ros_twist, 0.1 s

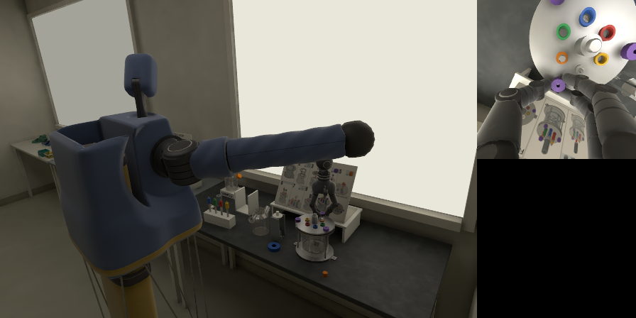R 744 -367 183, 0 0 -100, -57 82 0, 15, tips 0 -20 176, 15 19 177, -15 16 178. Base. Camera -448 -1109 954, 63 71 -33, 73 -68 -6

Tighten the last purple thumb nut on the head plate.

twist: {linear: {x: -0.007, y: -0.005, z: -0.005}, angular: {x: 0.02, y: -0.02, z: -1.79}}
gripper: {position: 0.000}
thumb: {thumb_x: 0.000, thumb_y: 0.000, thumb_z: 0.000}
index: {index_x: 0.000, index_y: 0.000, index_z: 0.000}
middle: {middle_x: 0.000, middle_y: 0.000, middle_z: 0.000}
cmd_vel: {linear: {x: 0.000, y: 0.000}, angular: {z: 0.00}}
